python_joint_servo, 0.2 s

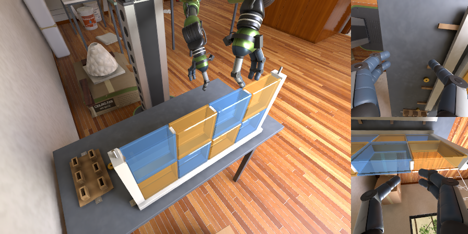R joints -22 44 50 -38 -90 -68, 742 -25 368, 29 11 -95, -10 99 9, 38, tips 0 -28 145, 12 27 147, -12 27 147. L joints -34 -2 84 -26 -52 -136, 447 20 152, -3 0 -100, 100 -1 -3, 81, tips 0 50 145, 12 -49 147, -12 -48 146. Torso joints 835. Base. Camera 1016 -453 706, -58 34 -74, 53 85 -3
right.servo_j([-0.388, 0.777, 0.879, -0.667, -1.576, -1.194])
right.gripper.move(0.038)
right.move_thumb(0.000, -0.028, 0.145)
right.move_index(0.012, 0.027, 0.147)
right.move_middle(-0.012, 0.027, 0.147)
left.servo_j([-0.590, -0.031, 1.468, -0.452, -0.903, -2.372])
left.gripper.move(0.081)
left.move_thumb(0.000, 0.050, 0.145)
left.move_index(0.012, -0.049, 0.147)
left.move_middle(-0.012, -0.048, 0.146)
torso.move(0.835)
base.move(0.000, 0.000, 0.000)

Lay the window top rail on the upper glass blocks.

right.servo_j([-0.314, 0.757, 1.008, -0.614, -1.577, -1.500])
right.gripper.move(0.058)
right.move_thumb(0.000, -0.038, 0.146)
right.move_index(0.012, 0.037, 0.147)
right.move_middle(-0.012, 0.037, 0.147)
left.gripper.move(0.082)
left.move_index(0.012, -0.048, 0.147)
